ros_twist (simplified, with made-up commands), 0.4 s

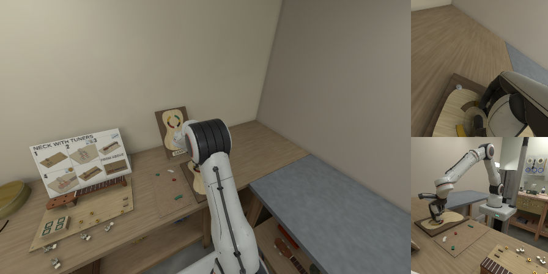R 621 -149 18, 3 4 -100, -21 -98 -5, 5, tips 24 46 155, 26 83 153, 9 61 105, -14 57 94, -30 56 85. Base. Camera 19 119 726, 74 -35 -58, -43 -90 0

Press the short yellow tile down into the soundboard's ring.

twist: {linear: {x: 0.000, y: -0.001, z: 0.004}, angular: {x: 0.00, y: 0.00, z: 0.00}}
gripper: {position: 0.009}
thumb: {thumb_x: 0.000, thumb_y: 0.000, thumb_z: 0.000}
index: {index_x: -0.002, index_y: 0.006, index_z: 0.007}
middle: {middle_x: 0.000, middle_y: 0.000, middle_z: 0.000}
ring: {ring_x: 0.000, ring_y: 0.000, ring_z: 0.000}
little: {little_x: 0.000, little_y: 0.000, little_z: 0.000}
cmd_vel: {linear: {x: 0.000, y: 0.000}, angular: {z: 0.000}}
